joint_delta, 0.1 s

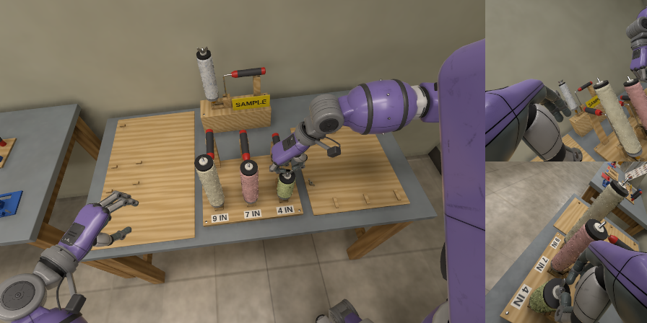R joints 112 44 -97 103 90 -56 -6, 490 -93 216, -8 -16 -98, 43 88 -18, 6, tips 17 31 106, 18 62 108, 7 43 74, -10 40 66. L joints 54 55 -5 77 115 -71 -53, 550 334 312, 27 -53 -81, -58 58 -57, 51, tips 15 -14 124, 24 -80 125, 6 -79 125, -10 -40 66. Torso joints 449. Base. Camera 212 189 861, 49 -24 -84, -51 -86 -6

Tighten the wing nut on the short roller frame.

R471460544406639418139499t500500500i500500500m500500499r500501499 L500500500499500500500500t500500500r500500500 B500500500
